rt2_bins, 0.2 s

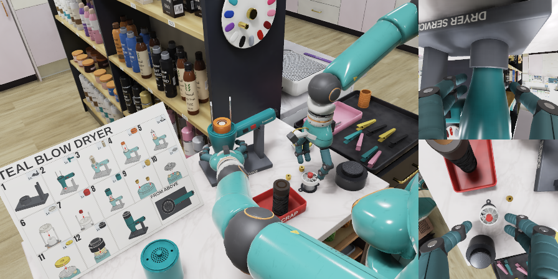R 318 -334 83, 2 0 -100, 75 -66 1, 57, tips 0 -38 146, 12 36 146, -12 36 147. L 571 -312 85, 50 -80 -34, 85 53 1, 74, tips 0 46 145, 12 -45 147, -12 -45 147. Base. Camera 197 410 735, 40 -69 -60, -89 -45 -8

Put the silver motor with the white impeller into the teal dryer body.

0 130 128 119 128 128 128 139 128 128 128 128 128 128 128 128 128 128 128 128 128 128 128 104 128 128 128 128 128 128 128 128 128 128 128 128
